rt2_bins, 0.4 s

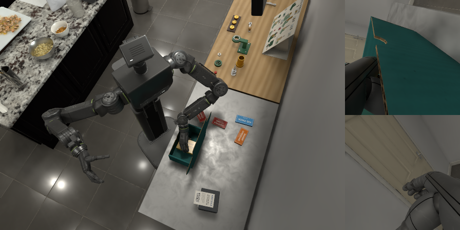R 387 -398 624, 71 68 -20, 66 -74 -15, 81, tips 13 -10 103, 18 89 104, 3 90 105, -11 90 102, -24 88 86. L 359 30 43, 43 19 -88, -47 88 -4, 81, tips 13 9 104, 18 -88 104, 4 -86 105, -10 -81 102, -23 -81 89. Base. Camera 774 -243 1549, -39 20 -90, 60 80 -9

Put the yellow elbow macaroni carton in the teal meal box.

0 128 128 128 128 128 128 0 128 128 128 128 128 128 128 128 128 128 128 128 128 128 128 128 128 121 128 128 128 39 128 128 128 128 128 128 128 128 128 128 128 128 128 128 128 128 128 128
